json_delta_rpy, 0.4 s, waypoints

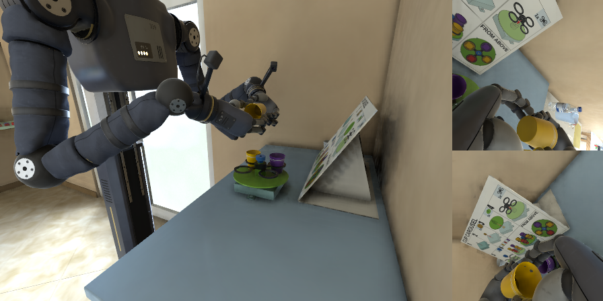R 426 38 256, 1 100 1, 77 0 -64, 40, tips 15 20 124, 24 76 125, 7 75 125, -10 41 57, -22 41 52. L 425 81 258, 0 -100 0, -76 0 64, 48, tips 16 -16 124, 24 -78 125, 7 -79 125, -10 -41 59, -22 -41 53. Base. Camera 634 -495 336, -46 83 -30, 88 47 -4

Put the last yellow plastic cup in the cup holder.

{"right": {"position": {"x": 0.4, "y": -8.5, "z": -0.3}, "rotation": {"roll": -0.4, "pitch": -0.4, "yaw": 0.5}, "grip": 0.27, "thumb": {"thumb_x": 1.0, "thumb_y": 12.0, "thumb_z": -2.0}, "index": {"index_x": -1.0, "index_y": -6.0, "index_z": 0.0}, "middle": {"middle_x": 0.0, "middle_y": -4.4, "middle_z": -1.0}, "ring": {"ring_x": -0.1, "ring_y": 0.6, "ring_z": -1.0}, "little": {"little_x": 0.2, "little_y": 0.4, "little_z": -0.2}}, "left": {"position": {"x": 0.8, "y": 12.1, "z": -0.2}, "grip": 0.58, "thumb": {"thumb_x": -0.4, "thumb_y": 4.6, "thumb_z": 0.0}, "index": {"index_x": 0.0, "index_y": -3.6, "index_z": 0.0}, "middle": {"middle_x": 0.0, "middle_y": -3.4, "middle_z": 0.0}, "ring": {"ring_x": -0.1, "ring_y": 0.7, "ring_z": 3.6}, "little": {"little_x": 1.0, "little_y": 1.9, "little_z": 5.0}}}
